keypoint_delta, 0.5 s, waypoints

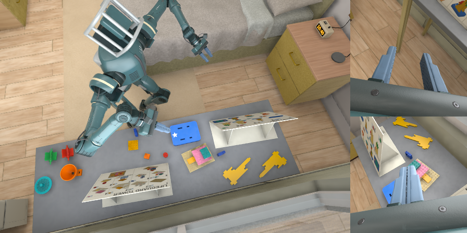R -51 839 259, 80 58 -17, -20 0 -98, 0. L 207 1079 838, 66 57 -48, -59 -1 -81, 39. Base. Camera 1256, -2 93 36, 100 2 0

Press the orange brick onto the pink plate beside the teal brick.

R500500500501500506499500496 L500500500 B489495410
